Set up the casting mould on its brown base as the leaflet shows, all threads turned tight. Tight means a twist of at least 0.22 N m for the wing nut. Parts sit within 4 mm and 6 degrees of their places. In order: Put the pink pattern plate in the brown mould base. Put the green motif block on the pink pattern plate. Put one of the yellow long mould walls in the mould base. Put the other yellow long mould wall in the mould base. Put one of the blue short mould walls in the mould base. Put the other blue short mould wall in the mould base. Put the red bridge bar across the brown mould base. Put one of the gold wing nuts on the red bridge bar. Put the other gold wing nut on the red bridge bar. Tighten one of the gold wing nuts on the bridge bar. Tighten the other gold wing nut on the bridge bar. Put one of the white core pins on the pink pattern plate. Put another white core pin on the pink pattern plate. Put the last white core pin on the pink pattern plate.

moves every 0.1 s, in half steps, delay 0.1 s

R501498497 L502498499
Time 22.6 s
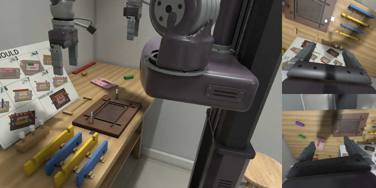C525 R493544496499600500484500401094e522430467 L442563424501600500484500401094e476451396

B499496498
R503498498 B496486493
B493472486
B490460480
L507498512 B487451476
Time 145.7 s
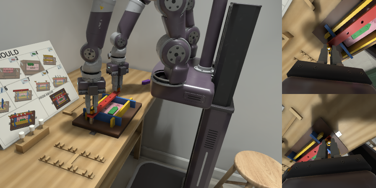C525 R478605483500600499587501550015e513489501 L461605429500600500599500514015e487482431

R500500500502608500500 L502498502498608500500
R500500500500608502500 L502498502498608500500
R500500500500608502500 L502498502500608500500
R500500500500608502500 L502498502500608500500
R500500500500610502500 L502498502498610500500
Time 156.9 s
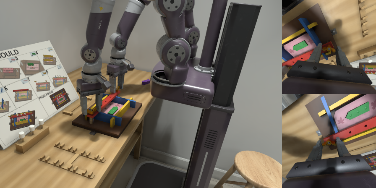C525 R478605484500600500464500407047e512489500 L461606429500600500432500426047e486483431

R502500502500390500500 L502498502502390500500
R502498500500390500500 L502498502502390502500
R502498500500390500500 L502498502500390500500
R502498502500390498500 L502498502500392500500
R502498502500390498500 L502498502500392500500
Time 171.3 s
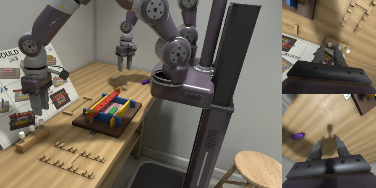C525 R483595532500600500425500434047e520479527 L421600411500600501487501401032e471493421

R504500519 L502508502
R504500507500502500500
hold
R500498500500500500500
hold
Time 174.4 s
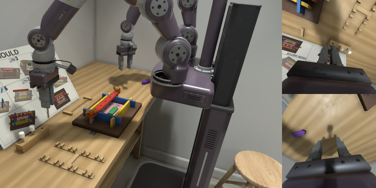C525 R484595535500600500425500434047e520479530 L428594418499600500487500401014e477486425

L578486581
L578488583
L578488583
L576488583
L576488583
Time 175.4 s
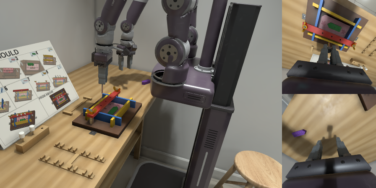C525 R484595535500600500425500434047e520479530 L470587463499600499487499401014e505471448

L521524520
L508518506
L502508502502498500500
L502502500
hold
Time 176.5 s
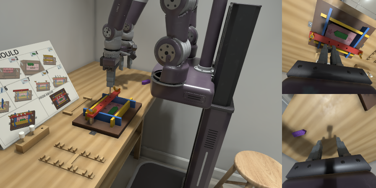C525 R484595535500600500425500434047e520479530 L474594467500600500487500401014e502474451

L500508500
L498506500
L500504500
L502502500
L502502500
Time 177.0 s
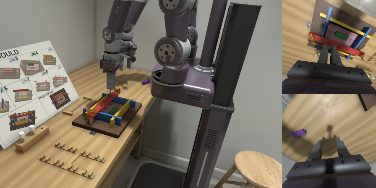C525 R484595535500600500425500434047e520479530 L474596467500600500487500401014e500475452

hold
hold
hold
L502518500
L502538500
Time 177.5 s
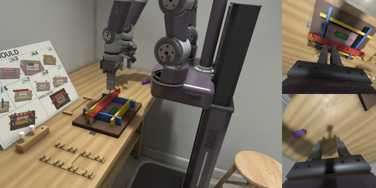C525 R484595535500600500425500434047e520479530 L474597467500600500487500401014e500476452

L502540500
L502534500
L502522500
L502512500
L502506500
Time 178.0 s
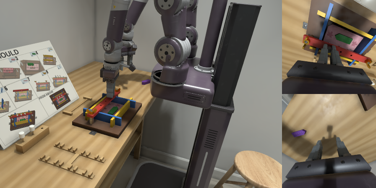C525 R484595535500600500425500434047e520479530 L474607467500600500487500401014e493482456

L502502500500500500515
hold
hold
hold
hold
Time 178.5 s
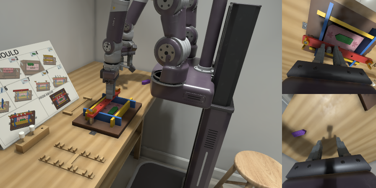C525 R484595535500600500425500434047e520479530 L474607467500600500487500401029e492483456

hold
L499476496
L493456489
L476458467
L454472441
L438484424
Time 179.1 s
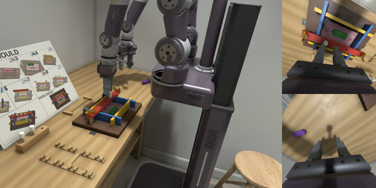C525 R484595535500600500425500434047e520479530 L469599460500600501487501401029e495478449

L432492417498500500503
L431496415
L431494415
L431494415
L431494415
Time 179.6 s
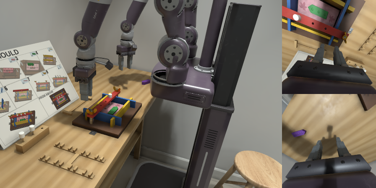C525 R484595535500600500425500434047e520479530 L449598438501600501487501401032e486480436

L431494415
L431494415
L431494415
L431494415
L431494415
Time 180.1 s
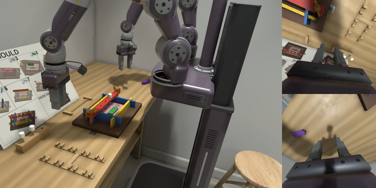C525 R484595535500600500425500434047e520479530 L430596415501600501487501401032e477487423

L434496419
L448510436
L465524457
L483524479
L494516493
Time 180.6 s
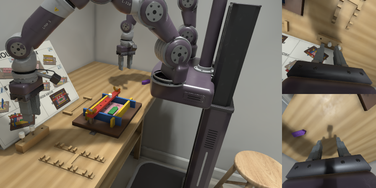C525 R483595535500600500425500434047e520479530 L418600401501600501486501401032e469497415

L500508500
hold
L502498502498500500500
hold
hold
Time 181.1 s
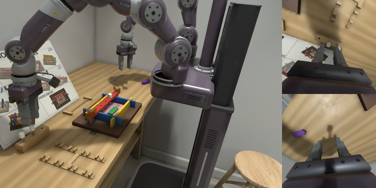C525 R484595535500600500425500434047e520479530 L417601400500600500487500401032e469498415

L502520502
L503542503
L501540504
L502526502
L502512500
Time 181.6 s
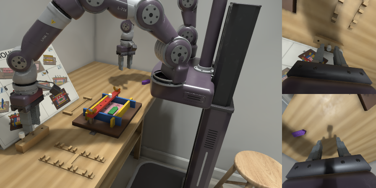C525 R483595535500600500425500434047e520479530 L417609401500600500486500401032e466503415

hold
L502498502
L502498502500500502468
hold
hold
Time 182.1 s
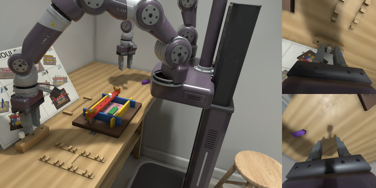C525 R484595535500600500425500434047e520479530 L418610401500600500486500401014e466503415

hold
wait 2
L502482502
L502462502
L505440503
L510428510
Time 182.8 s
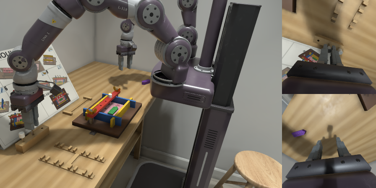C525 R483595535500600500425500434047e520479530 L418605401499600500487500401014e469498415

L535440535500500498500
L559458562
L573474578
L578482581
L578486583
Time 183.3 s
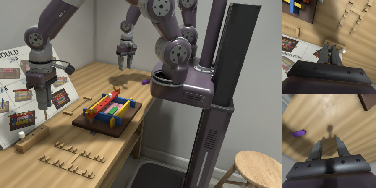C525 R484595535500600500425500434047e520479530 L430593414499600499487499401014e480484425

L578488583
L578488583
L578488583
L578488583
L578488583
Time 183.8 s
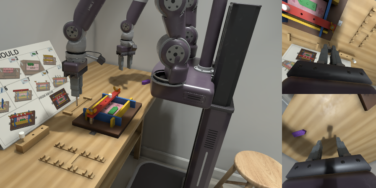C525 R484595535500600500425500434047e520479530 L451589436499600499487499401014e495475436

L578488581
L575490577504500499500
L559506560
L540524540
L521526522
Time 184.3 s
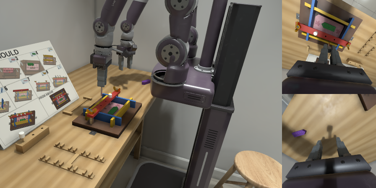C525 R484595535500600500425500434047e520479530 L469589455499600499487499401014e504472444

L508518508
L502508502
hold
hold
hold
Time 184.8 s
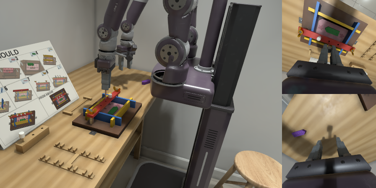C525 R484595535500600500425500434047e520479530 L470592457500600500487500401014e502473445

hold
L504510499
L504520499
L502516500
L500508500
L502504500
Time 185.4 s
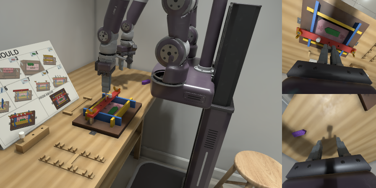C525 R484595535500600500425500434047e520479530 L471596457500600500487500401014e499475446

L502504500
L502502500
hold
hold
L502520500
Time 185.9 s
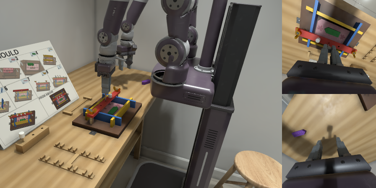C525 R484595535500600500425500434047e520479530 L471597457500600500487500401014e499476446

L502540500
L500540500500500500500
L502532500
L502522500
L502512500
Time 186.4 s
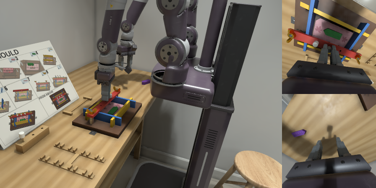C525 R484595535500600500425500434047e520479530 L471606457500600500487500401014e491482449

L502504500
L502500500500500500515
hold
hold
hold
hold
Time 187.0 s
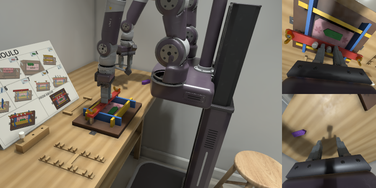C525 R484595535500600500425500434047e520479530 L471607457500600500487500401029e490483449

hold
L500478498
L494458491
L476458467
L456472440
L440484425
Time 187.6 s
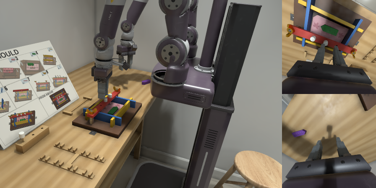C525 R484595535500600500425500434047e520479530 L465599450500600500487500401029e493478443

L432492419498500500503
L431494415
L431494415
L433494415
L431494415
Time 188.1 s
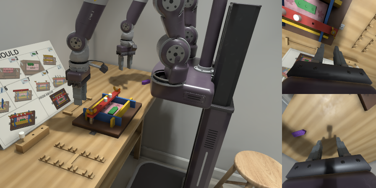C525 R484595535500600500425500434047e520479530 L446598428500600501486501401032e485482430

L431494415
L431494415
L431494415
L432494417
L432494417
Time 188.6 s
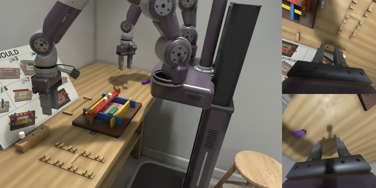C525 R484595535500600500425500434047e520479530 L427596405500600501486501401032e475490418

L434498419
L448512436
L466524459
L483524479
L494516493
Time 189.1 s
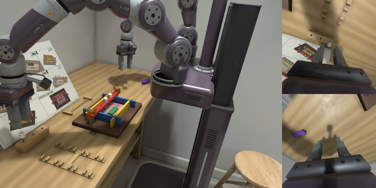C525 R483595535500600500425500434047e520479530 L414600391500600501486501401032e468502410

hold
L502500502
hold
hold
hold
L503522503
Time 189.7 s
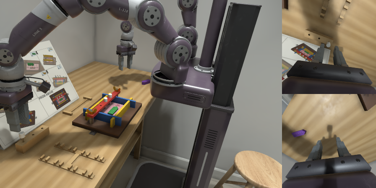C525 R484595535500600500425500434047e520479530 L414601390500600500487500401032e468502410

L503542505
R502500502 L503540503
L502526502
L504512501
hold
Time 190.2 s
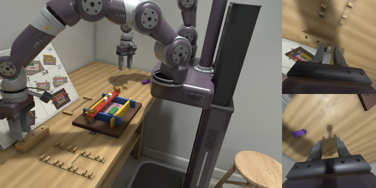C525 R484595535500600500425500434047e520479530 L415610391500600500487500401032e465507409

hold
hold
L502498502500500500468
hold
hold
hold
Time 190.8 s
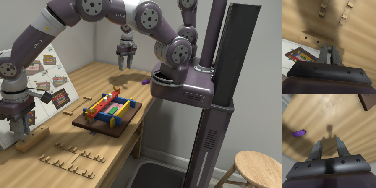C525 R484595535500600500425500434047e520479530 L415610391500600500487500401014e465507409

hold
hold
L502482500
L502464502
L503442503
L510428510
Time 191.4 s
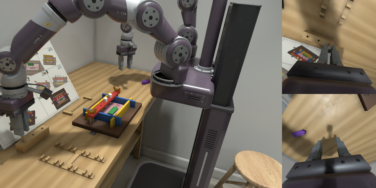C525 R484595535500600500425500434047e520479530 L415603391500600500487500401014e467503410

L534438533
L559456560
L573472576
L578482581
L578488583
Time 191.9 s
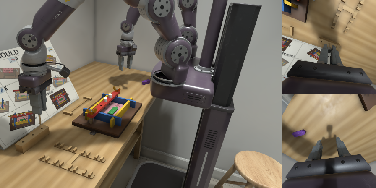C525 R484595535500600500425500434047e520479530 L429592406499600499487499401014e479486420

L578488583
L578488583
L578488583
L578488581
L578486581
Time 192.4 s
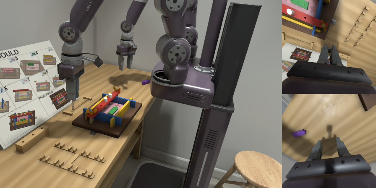C525 R484595535500600500425500434047e520479530 L450589428499600499487499401014e493476431

L578488583
L576492579
L559506560
R502498500 L540522540
L519524520
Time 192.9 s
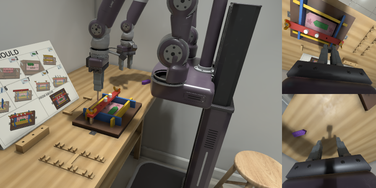C525 R484595536500600500425500434047e520479530 L467590445500600499487499401014e502472439

L508518506
L502508502
L502502500
hold
hold
hold
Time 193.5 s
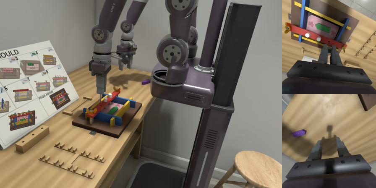C525 R484595535500600500425500434047e520479530 L467592446500600500487500401014e501473440

L504510499
L504520499e478510503
L502518500e480508503
L500510500e488506503
L500504500e496504501
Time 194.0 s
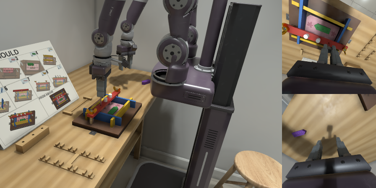C525 R484595535500600500425500434047e520479530 L467596446500600500487500401014e497475441

L502502500e498502500
Le498502500
hold
hold
L502520500
L502540500
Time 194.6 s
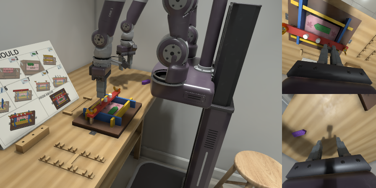C525 R484595535500600500425500434047e520479530 L467597446500600500487500401014e495477441

L500542500
L500532500
L502522500
L502512500
L502504500
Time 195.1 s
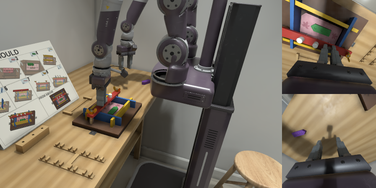C525 R484595535500600500425500434047e520479530 L467607446500600500487500401014e489482442

L502502500500500500515
hold
hold
hold
hold
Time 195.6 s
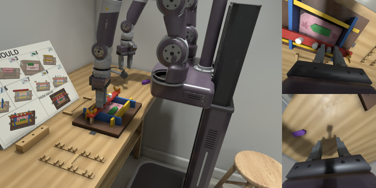C525 R484595535500600500425500434047e520479530 L467607446500600500487500401029e488483442

hold
hold
L502478498
L504460491
L508460461
L511472432
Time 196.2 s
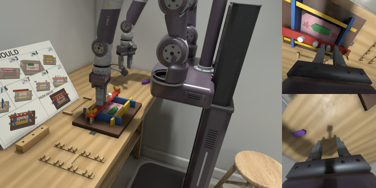C525 R484595535500600500425500434047e520479530 L468602444500600500487500401029e493478439

L517484412
L523490402
L531492401
L537494403
L544494406
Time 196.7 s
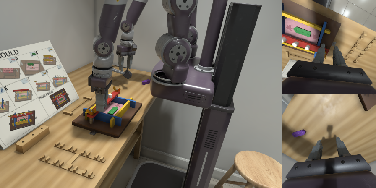C525 R484595535500600500425500434047e520479530 L473598420500600501487501401029e499475424

L549494409
L553494410
L558494413
L563494416
L568494421
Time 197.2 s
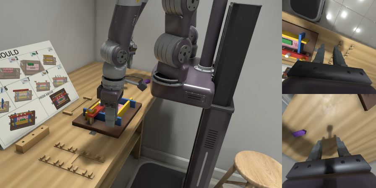C525 R484595535500600500425500434047e520479530 L486597395499600502486501401029e508475412

L573494426
L576494429
L570494439
L563494453497500497500
L548496467
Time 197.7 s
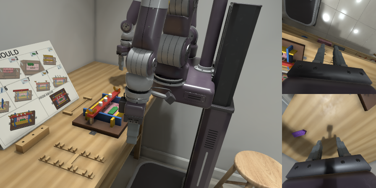C525 R484595535500600500425500434047e520479530 L505595377499600501487501401029e519475404

L532496478
L516498490
hold
hold
hold
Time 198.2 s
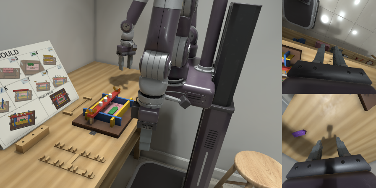C525 R484595535500600500425500434047e520479530 L510595373500600500487500401029e521475402

hold
hold
hold
hold
hold
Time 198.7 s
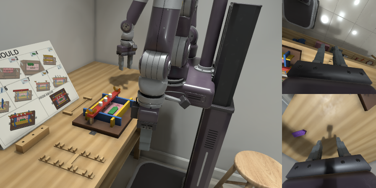C525 R484595535500600500425500434047e520479530 L510595373500600500487500401029e521475402

hold
L502498502
hold
hold
hold
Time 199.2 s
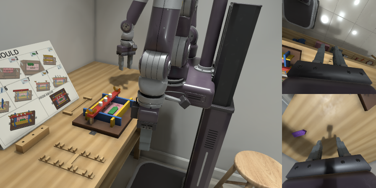C525 R484595535500600500425500434047e520479530 L510595373500600500487500401029e521475402

done
